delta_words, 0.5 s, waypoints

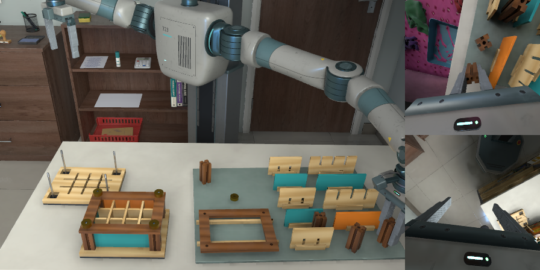R -509 490 1389, 0 100 0, 77 0 -63, 128. L 491 743 716, 0 100 1, -42 0 91, 28. Base. Camera 801, 1 52 85, 100 -1 0

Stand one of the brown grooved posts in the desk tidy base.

R tipaway 0 L left 60 up 110 away 10 tipaway 0 close 28 B500500500
